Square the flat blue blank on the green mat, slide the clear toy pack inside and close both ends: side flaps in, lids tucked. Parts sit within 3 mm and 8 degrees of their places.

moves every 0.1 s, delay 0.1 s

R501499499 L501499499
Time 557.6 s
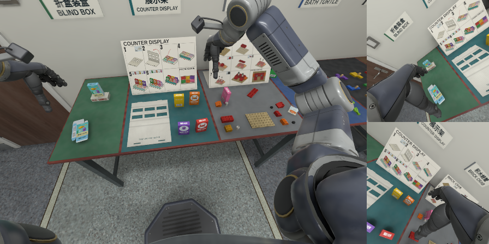C553 R527573373500600500484500599096t515488623i521606624m504606625r487607622l472604602e591563316 L399574335500600500515500401096t515512623i521394624m504394625r487393622l472396602e374570254

B502503503
B508510511
B516520522
B524530533
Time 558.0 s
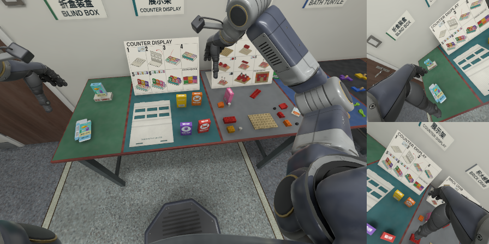C553 R526573373499600500484500599096t515488623i521606624m504606625r487607622l472604602e588563317 L399573336499600500515500401096t515512623i521394624m504394625r487393622l472396602e372570255

R493501501 B530538542
B534544548
L498500498 B536548552
B537549553
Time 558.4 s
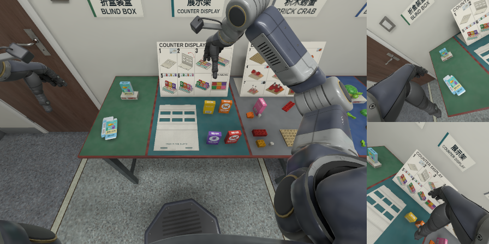C553 R527573373500600500484500599096t515488623i521606624m504606625r487607622l472604602e590563316 L399574335500600499515499401096t515512623i521394624m504394625r487393622l472396602e374570254

B536548552
B533545549
B530540544
B525532536
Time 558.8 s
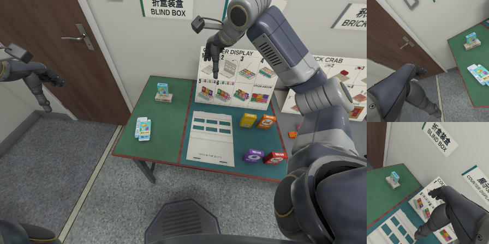C553 R527573372500600500484500599096t515488623i521606624m504606625r487607622l472604602e592563315 L399574335500600500515500401096t515512623i521394624m504394625r487393622l472396602e375570253

B519523526
B511514516
hold
hold
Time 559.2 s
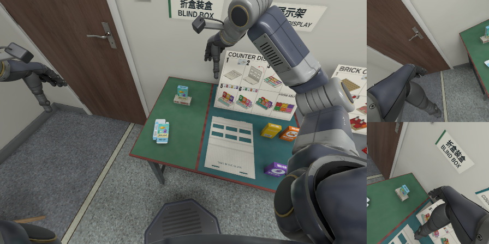C553 R528573372501600500484500599096t515488623i521606624m504606625r487607622l472604602e593563315 L400574334501600500515500401096t515512623i521394624m504394625r487393622l472396602e376570253

hold
hold
hold
hold
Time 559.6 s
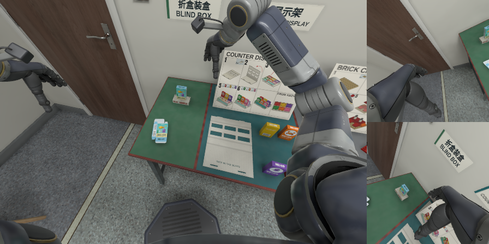C553 R527573373500600500484500599096t515488623i521606624m504606625r487607622l472604602e590563316 L399574335500600500515500401096t515512623i521394624m504394625r487393622l472396602e374570254

hold
hold
hold
hold
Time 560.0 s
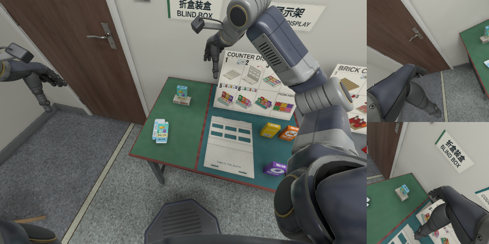C553 R527573373500600500484500599096t515488623i521606624m504606625r487607622l472604602e591563316 L399574335500600500515500401096t515512623i521394624m504394625r487393622l472396602e374570254

hold
Lr500504501
Li501500500m501500500r500524499l501512505
Li502500500m502500500r501558481l504543504
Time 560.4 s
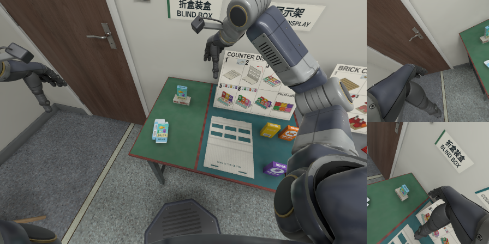C553 R527573373500600500484500599096t515488623i521606624m504606625r487607622l472604602e591563316 L399574335500600500515500401096t515512623i521394624m504394625r488401623l472398604e374570254

Li502500500r502560455l507563481
Lr503538450l506550456
Ll503523457
Ll500502475
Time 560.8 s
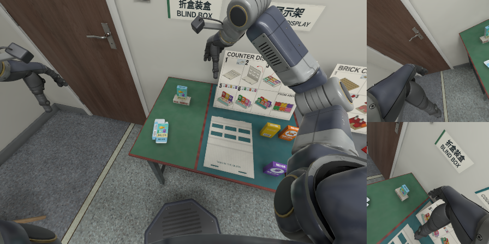C553 R527573373500600500484500599096t515488623i521606624m504606625r487607622l472604602e591563316 L399574335500600500515500401096t515512623i523394624m506394625r490460576l479462575e374570254

Ll500499494
Lr500500496l500499496
Ri499500500m500490500r500497501
Ri497500500m500466493r500476499l501488505 Lr500500498l501500498
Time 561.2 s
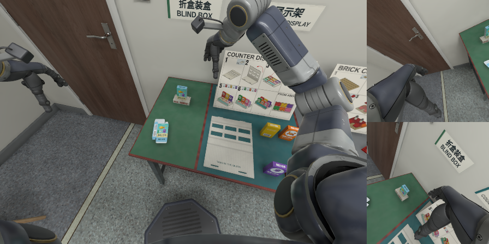C553 R527573373500600500484500599096t515488623i521606624m504606625r487607622l472604602e591563316 L399574335500600500515500401096t515512623i523394624m506394625r490460568l478461561e374570254

Ri495500500m501445471r501442481l504457504 Lr500500499
Ri495500500m502451457r502440455l507437481
Rm502473461r503462450l506450456
Rm501492479l503477457
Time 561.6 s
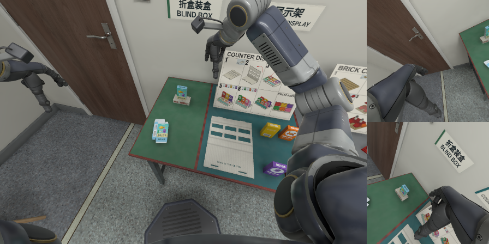C553 R527573373500600500484500599073t515488623i516605624m505547591r489543591l477548597e591563316 L399574335500600500515500401096t515512623i523394624m506394625r490460566l479461559e374570254

Rm501498493r501499489l500498476
Rm500499495r500500498l500501492
Rm500500496r500500496l500501496
hold
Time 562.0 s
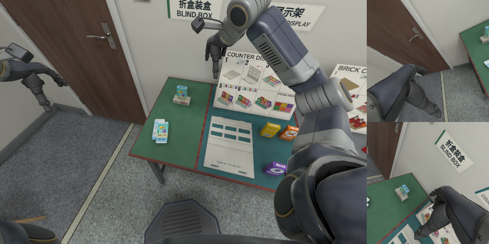C553 R527573373500600500484500599072t515488623i515605624m506543575r490540570l478539561e591563316 L399574335500600500515500401096t515512623i523394624m506394625r490460566l479461559e374570254

R499502499500498500500t500507502i500487502 L503501499500502500500t500495501i501508501m500505500
R497506498499494500500t500512502i500483502 L509505500500506500500
R493513497498489500500t500511501i500485501 L518511502500512501500m500505500
R489520497497482500500t500511500i500496500 L529517505499519501500t500495500m500505500
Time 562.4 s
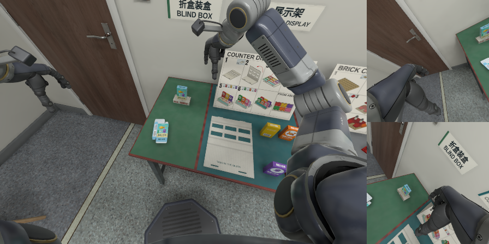C553 R525576372500600498475502597053t515498625i515590626m506544574r490540567l478539559e591565316 L403577336500600499506499400092t515507624i524402625m506399625r490460566l479461559e375573255

R485528496496475499500t500504500 L539523507499526501500t500493501i500503500m500503500r500499499l500499500
R480536495495469499500t500508501i500489500m500500499r500501498l501500499 L547529507499532501500t500497500i499500500r500499500e510518515
R477541494494465499500t500501500i500498500m500499500r500501499l501500500 L552532508499535501500m500501500e512517519
R476543493493463499500t500501499m500499500 L553533508499536501500i500499500e515516523
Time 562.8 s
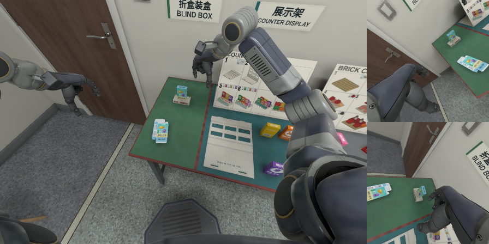C553 R516591370505599491435510576042t515506625i515583626m506544574r490540566l479539559e587575316 L423589339497600498460497408085t515503624i523403625m506402625r490459566l479461559e379580262

R476543493494463499500t500500499m500500501l500500501 L553533508498537501500e517514527
R475542494494464499500t499500500i500499500 L554533508498537501500e519511530
R476540494495469499500t500515500i501483499m500501498r500500498l500500499 L554533508499536501500
R477537495496476500500t500501500i500501500m500500499r500499500l500501500 L553533508499536501500
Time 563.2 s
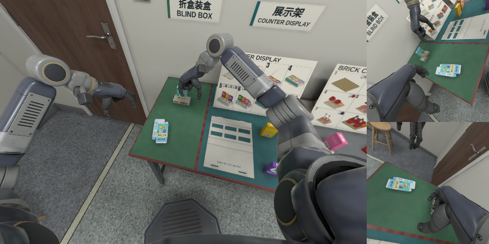C553 R506610368513598486406517531040t515508625i515582626m506544574r490541566l479539560e577581319 L446604343494600498417494444085t515503624i524403625m506402625r490459566l479461559e388585275

R477534496498483500500i500505500r500500501l500500501 L551533507499535501500
R478530497499490500500m500500501l500500501 L547534506500532501500
R479527498500495500500e482505503 L538534505500527501500e527504525
R479525499 L528534503500520500500e522505517
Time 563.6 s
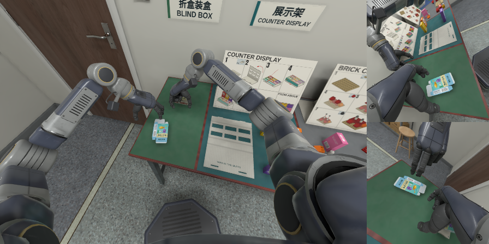C553 R495625367516598485402518513044t515507625i515587626m506544574r490540566l479539560e567584321 L467620346491600499401491490085t515503624i524403625m506402625r490459566l479461559e401588288

R480522499 L518533502500512500500e517509508
R483519499 L508529500500505500500e510511501
R488515499 L502523499e504509497
R492510498 L500516499
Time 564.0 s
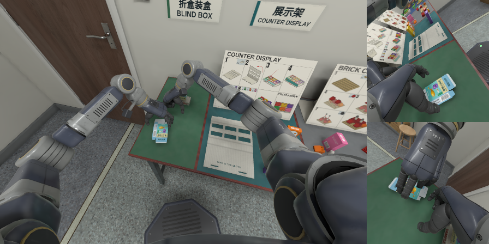C553 R488634367516598485402518513044t515506624i515587626m506544574r490541566l479539560e561587321 L472633347491600500400491501085t515503624i524403625m506402625r490459566l479461559e406592289

R495505499 L500508499
L500503499
L500500499500501500500
hold
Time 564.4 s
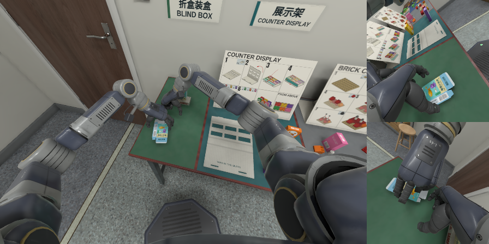C553 R487635367515598486402517513044t515506624i515587626m506544574r490541566l479539560e560587321 L472636347491600500400491501085t515503624i524403625m506402625r490459566l479461559e406593289

hold
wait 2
R500498498 L500498499
hold
R501499498
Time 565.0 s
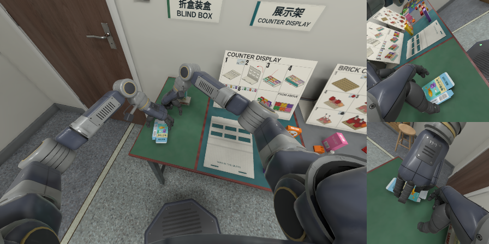C553 R487635367515598486402517513044t515506624i515587626m506544574r490541566l479539560e560587321 L472635347491600500400491502085t515503624i524403625m506402625r490459566l479461559e406593289

hold
hold
R499501498 L500504499
R498504498 L500510499
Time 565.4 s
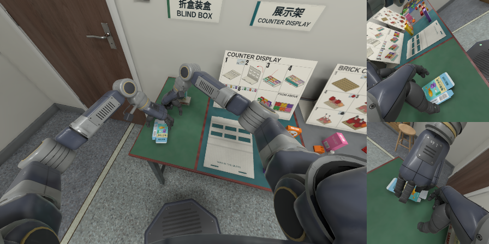C553 R487635366515598486402517513044t515506624i515587626m506544574r490541566l479539560e561588321 L472635347491600500400491502085t515503624i524403625m506402625r490459566l479461559e406593289

R496507497 L500516498
R494510495 L500520498
R494511495 L499520499
R495510495 L500516499
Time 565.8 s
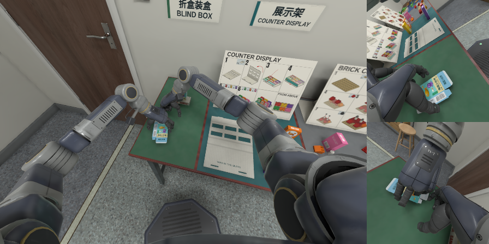C553 R485639365515598486402517513044t515506624i515587626m506544574r490541566l479539560e559590320 L471643347491600500400491502085t515503624i524403625m506402625r490459566l479461559e407597287

R496508496 L500510499
R497505497 L500506499
R499502498
hold
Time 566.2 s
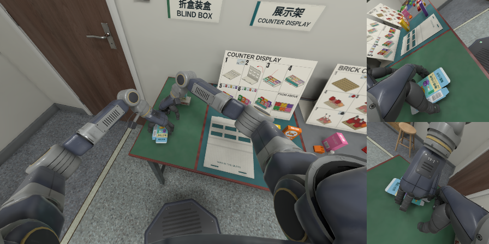C553 R483642364515598486402517513044t515506624i515587626m506544574r490541566l479539560e558591319 L471647347491600500400491502085t515503624i524403625m506403625r490459566l479461559e408598286

L500500499500499500500m501500500
hold
hold
hold
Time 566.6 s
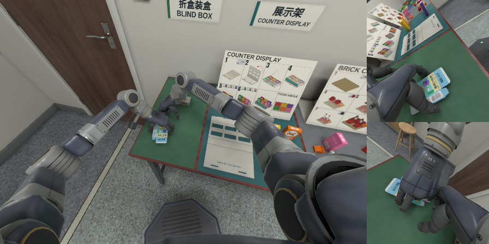C553 R483642364515598486402517513044t515506624i515587626m506544574r490541566l479539560e558591319 L471647347492600500400492501085t515503624i524403625m506402625r490459566l479461559e408598286

hold
R500500499 L500500500t500494500i500505500m500506500
R500501499 L500501500
R500503499 Li500505500
R500503499 Lt500497500i500501500m500502500
R500504499 Lt500493500i500503500m500505500r500500498l500500498
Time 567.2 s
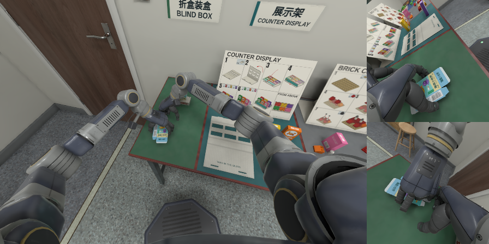C553 R483643364515598486402517513044t515506624i515587626m506544574r490541566l479539560e558591319 L471647347492600500400492501075t515497624i524408625m507406625r490459566l479461559e408598286

R501505499 Li500503500r500500497
R501506499 Lt500494500i500504500l500500497
R500506499 Lr500500497
R500505499 Lt500497500r500500497l500500498
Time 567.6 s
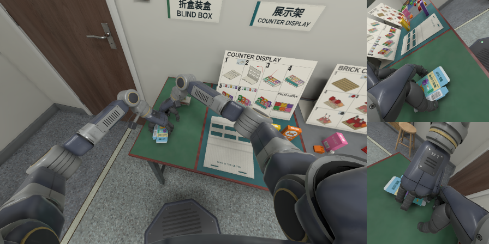C553 R483646364515598486402517513044t515506624i515587626m506544574r490541566l479539560e557592319 L471648347492600500400492501070t515494624i524410625m507409625r490459563l479460557e408598286

R500504499
L499499499500500497500t500498500i500502500r499500500
L498498499500500494500m500501500l500500501
L498497500500500493500t501499500r500500502
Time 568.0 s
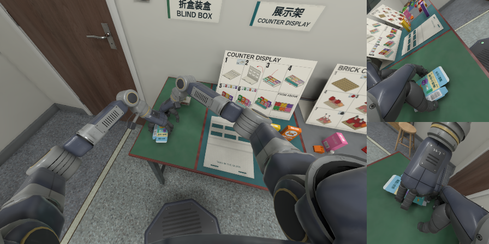C553 R483647364515598486402517513044t515506624i515586626m506544574r490541566l479539560e557593319 L471647347496600500400496501069t515494624i524410625m507410625r490460562l478460556e408599285

L499497500500500494500l501500502
Ri499502499 L500498499500500496500
Lr500500501
Ll500500501
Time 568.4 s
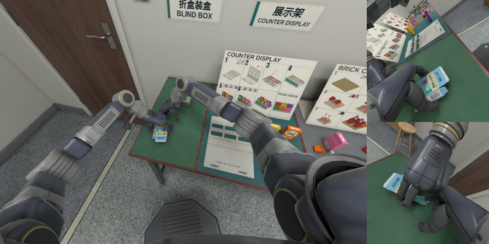C553 R483647364515598486402517513044t515506624i515586625m506544574r490541566l479539560e557593319 L471647347502600500400502501069t515494624i524411625m507410625r490460563l479460557e407601284

Lr500500501
Lt500497500m500501500
Ri500502500 L499499499t500491500i499504500m500504500
L499499499500500499500t501484500i499508501m500507500r500500497l500500498
Ri500503501 L499499499500500498500t501480499i499510501m500509500
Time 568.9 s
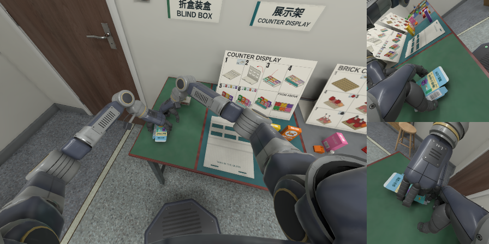C553 R483647364515598486402517513044t515506624i515587625m506544574r490541566l479539560e557593319 L471646347502600500400502501064t515492624i523412625m506412625r490460564l479460558e407601284

L498499499500500497500i500509501l501500498
L498499500500500497500t500483497i500513498m500511498r500500497l501499498
L498499500500500497500i500514498l501499498
Ri499500500 L497499499501500497500t500483497m499511498r500500497l500500498
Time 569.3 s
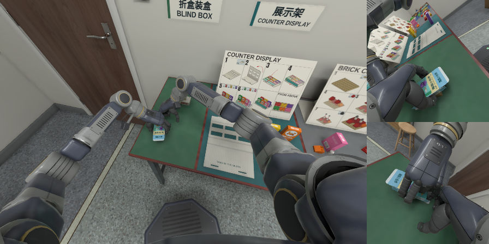C553 R483647364515598486402516513045t515506624i515589626m506544574r490541566l479539560e557593319 L470646347506600500400506501051t516484624i524417626m507418625r490460561l479460555e407601283

L497499499500500497500r500499497l500500498e497499499
Ri500499500 Lt501482497m499509499l500500498
L499499499i499511499l500499498
Ri500499500 L500499499r499499499
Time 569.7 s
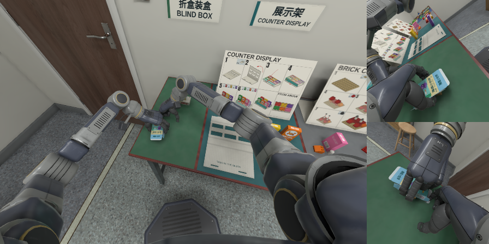C553 R483646364514598486402516513045t515506624i515588626m506544574r490541566l479539560e558593319 L469646347510600500400510501050t515484624i524419625m506419625r491459557l479460552e406601282

hold
Ri500499499
Lm500508498r500499499l500499499
Lt502487498i499508499m500506499
Ri501498500 Lt501496500i500503500m500502500l501500500
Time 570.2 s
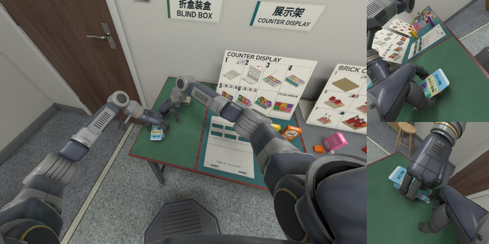C553 R483647364515598486402516513045t515506624i515588625m506544574r490541566l479539560e558593319 L469646347510600499400510501050t515484624i524419625m506419625r490458557l478459552e406601282

Lt500501500i500499500m500499500r500501501l500501501
Lt500502500i500498500m500498500
Ri500498501 Lt500503500i500497500m500497500
Lt500504500i500496500m500496500
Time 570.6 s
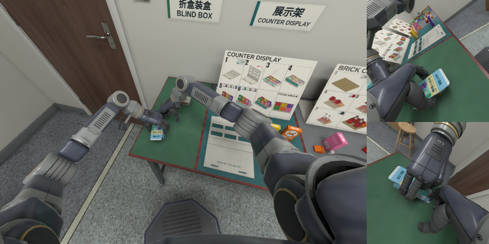C553 R483647364515598486402517513044t515506624i515587625m506544574r490541566l479539560e557593318 L469646347510600499400510501054t515486624i524417625m507417625r490459557l478459552e406601282

Lt500506500i500496500m500496500r500501502l501501502
Li500498500r500501506l501502503
Li500501500l501501505
Li500501500m500501500
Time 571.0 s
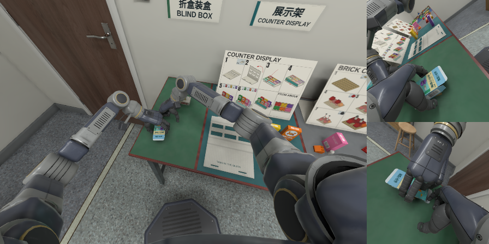C553 R483647364515598486402517513044t515506624i515587625m506544574r490541566l479539560e557593319 L469646347510600499400510501064t514492624i524413625m507413625r490460561l479461554e406601282

Lr500500502l500500503
L501499499501500502500r500500502
L501498499501500504500r500500502l500500502
Ri499500500 L501498500500500505500r500500502
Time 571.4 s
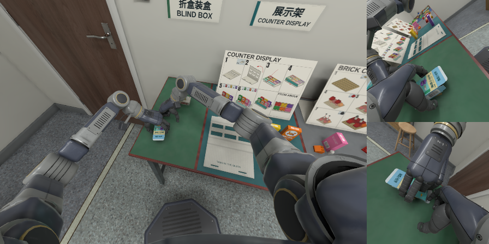C553 R483647364515598486402517513044t515506624i515587625m506544574r490541566l479539560e558593319 L469646347508600500400508501064t515492624i524414625m507413625r490460564l478461558e406601282

L501498500500500505500
hold
L501500499500500501500
hold
